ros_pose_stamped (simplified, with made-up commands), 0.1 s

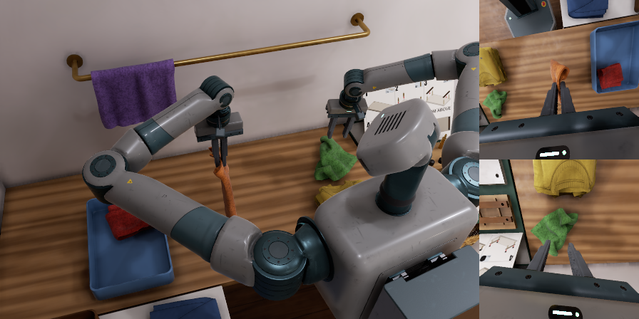R 615 -324 983, 14 -2 -99, 34 94 3, 46. L 541 166 1132, 0 0 -100, 18 98 0, 8. Base. Camera -296 489 2099, 62 -29 -73, -42 -91 0
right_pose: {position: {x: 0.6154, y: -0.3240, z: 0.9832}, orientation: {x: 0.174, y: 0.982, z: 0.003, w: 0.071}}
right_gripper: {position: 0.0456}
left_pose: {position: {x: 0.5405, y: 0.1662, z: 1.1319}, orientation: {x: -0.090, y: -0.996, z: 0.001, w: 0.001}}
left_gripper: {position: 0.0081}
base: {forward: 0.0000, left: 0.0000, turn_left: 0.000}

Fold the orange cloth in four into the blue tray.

right_pose: {position: {x: 0.6154, y: -0.3238, z: 0.9832}, orientation: {x: 0.174, y: 0.982, z: 0.003, w: 0.071}}
left_pose: {position: {x: 0.5617, y: 0.1977, z: 1.1471}, orientation: {x: -0.089, y: -0.996, z: 0.000, w: 0.001}}
left_gripper: {position: 0.0060}
